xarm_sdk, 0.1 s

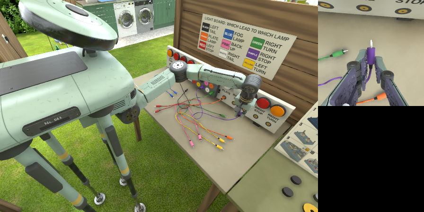R 782 -316 919, 26 3 -97, 7 -100 -1, 13. Base. Camera 44 -544 1559, 43 60 -68, 81 -59 -1
arm.set_servo_cartesian([782.5, -316.2, 918.7, -179.4, -15.1, 4.0])
arm.set_gripper_position(90)
base.move(0.0, 0.0, 0.0)

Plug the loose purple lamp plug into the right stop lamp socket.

arm.set_servo_cartesian([803.9, -356.8, 908.7, -179.8, -15.4, 0.6])
arm.set_gripper_position(0)
